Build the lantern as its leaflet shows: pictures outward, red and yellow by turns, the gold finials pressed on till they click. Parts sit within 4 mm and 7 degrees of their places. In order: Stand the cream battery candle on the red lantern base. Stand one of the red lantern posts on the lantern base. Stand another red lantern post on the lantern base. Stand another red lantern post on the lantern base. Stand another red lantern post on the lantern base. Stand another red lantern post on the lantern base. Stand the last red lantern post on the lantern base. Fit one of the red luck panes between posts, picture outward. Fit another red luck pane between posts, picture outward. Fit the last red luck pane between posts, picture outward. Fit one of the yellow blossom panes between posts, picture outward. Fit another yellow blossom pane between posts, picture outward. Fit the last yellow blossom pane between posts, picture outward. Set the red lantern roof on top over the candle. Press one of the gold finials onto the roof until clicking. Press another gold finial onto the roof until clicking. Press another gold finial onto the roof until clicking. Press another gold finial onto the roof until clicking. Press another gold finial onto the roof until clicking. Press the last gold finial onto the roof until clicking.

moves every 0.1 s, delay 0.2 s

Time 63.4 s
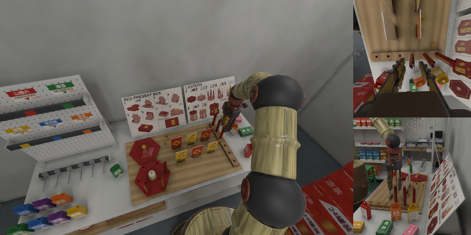C549 R581698405499600499469501595042e565564324

R500509499
hold
hold
hold
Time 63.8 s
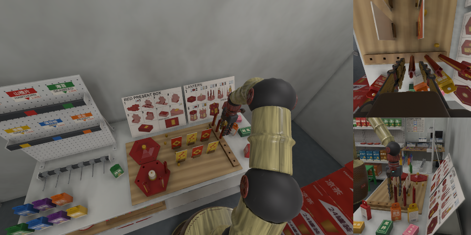C549 R581705405500600499469500595042e565567326

hold
R499499499
R498499499
R497498499
hold
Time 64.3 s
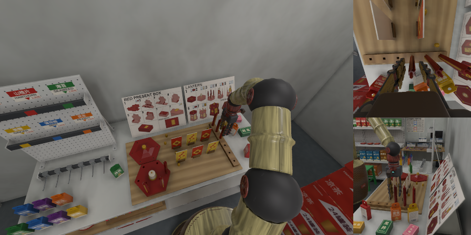C549 R580705405500600500469500595042e565567326

R499498498
hold
hold
hold
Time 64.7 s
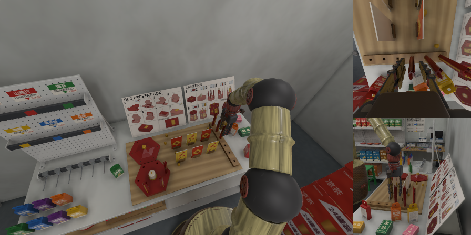C549 R580705405500600500469500595042e565567326

R500499498500499500465
hold
hold
hold
hold
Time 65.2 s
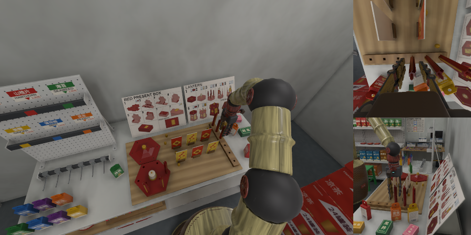C549 R580705404500600500468500595041e565567326

hold
hold
hold
hold
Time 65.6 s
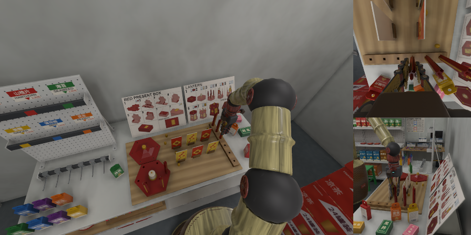C549 R580705404500600500468500595016e565567326

hold
hold
hold
hold
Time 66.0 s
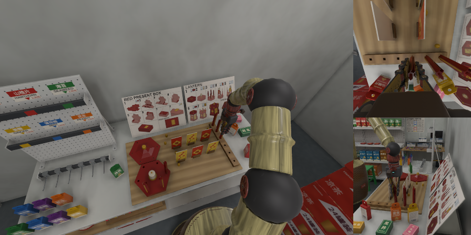C549 R580705405500600500468500595014e565567326

R499489498
R498479498500501500500
R492468495500505500500
R482465491500510500500
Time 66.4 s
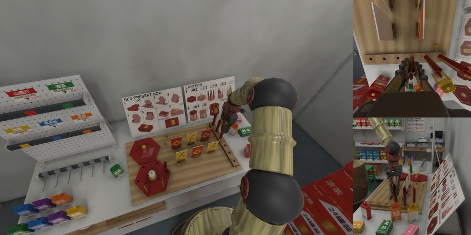C549 R579700404500600500470500595014e564564324

R467467486500516500500
R453476480499521500500
R446485477499525500500
R444490476499529501500
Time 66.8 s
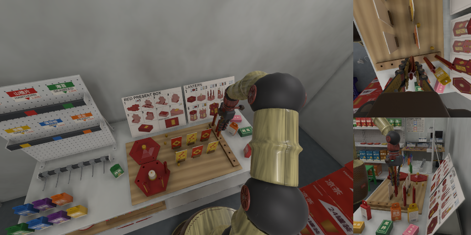C549 R567688399500600501491499600014e557555315

R444494476500532501500
R445497476500533501500
R446499476499534501500
R448498477499535501500
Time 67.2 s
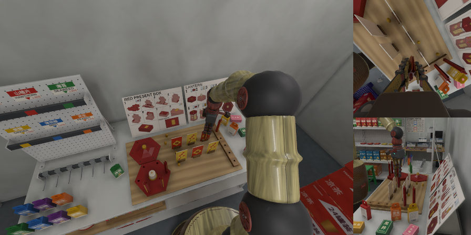C549 R543686389501600501537499593014e547550307

R449499478500535501500
R450499478500535502500
R451499478500535502500
R451498478500536501500
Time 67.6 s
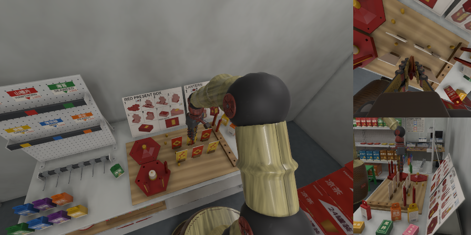C549 R521686379501600500578499562014e538547301

R451499478499536501500
R450499478500535501500
R448499478500535502500
R446499476500534502500
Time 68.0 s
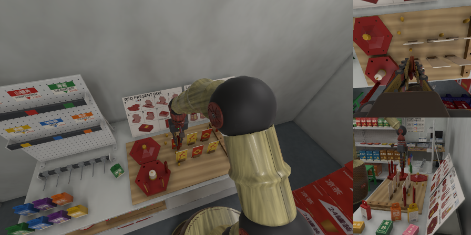C549 R499686370501600500599499514014e530547297

R446500476500533501500
R445501476500532501500
R446503476499529502500
R448505477499525502500
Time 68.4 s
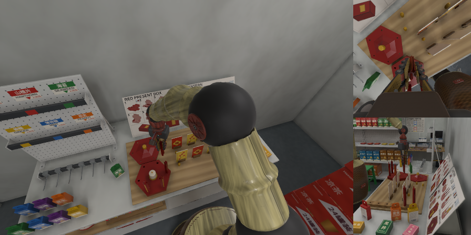C548 R476686360502600501593499465014e520548294

R455509480500520501500
R464512483500515501500
R477516489500509502500
R489517495500505502500
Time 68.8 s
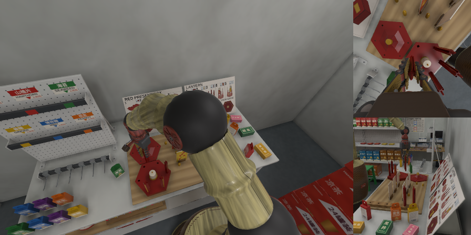C548 R457690351501600500578499438014e510551294

R497514498500503501500
R500507499
R500502499
hold
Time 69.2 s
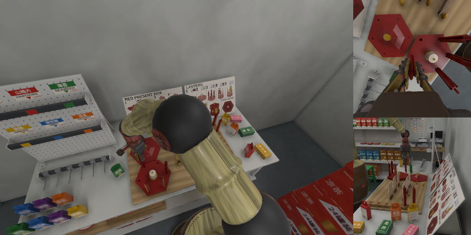C549 R453697350500600500575500434014e507554295

hold
hold
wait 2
R503498499
hold
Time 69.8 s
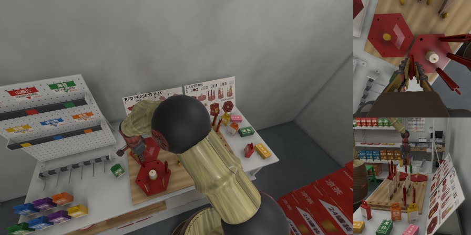C548 R453697350500600500575500434014e507555296

hold
R502498500
hold
R501498499
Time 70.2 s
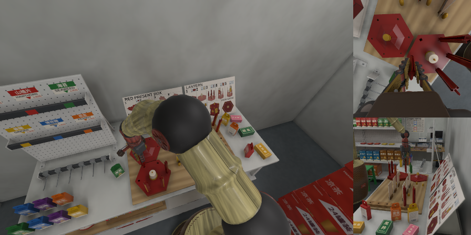C548 R454697350500600500575500434014e507555296

R501499499
R501502499
R502504499
R502504498
